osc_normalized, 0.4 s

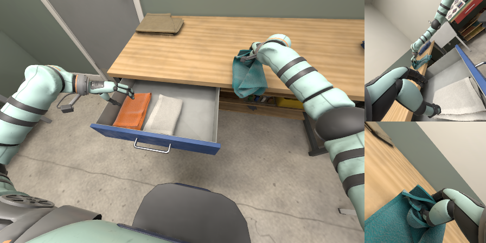R 808 -177 844, 35 0 -94, 94 0 35, 3, tips 15 44 99, 15 61 105, 4 58 106. L 454 312 872, 15 -30 -94, -42 84 -34, 53, tips 13 -6 105, 18 -72 105, 4 -72 105. Base. Head 12 46. Camera 206 17 1231, 47 14 -87, 19 -98 -5

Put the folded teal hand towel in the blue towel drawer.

[0.058, 0.005, -0.017, 0.003, 0.046, 0.002, 1.00, 0.000, 0.000, 0.000, 0.000, 0.000, 0.000, 0.000, 0.000, 0.000, 0.000, 0.000, 0.000, 0.000, 0.000, 0.000, -0.33, 0.000, 0.000, 0.000, 0.000, 0.000, 0.000, 0.000, 0.000, 0.000, 0.000, 0.000, 0.000, 0.000, 0.000]
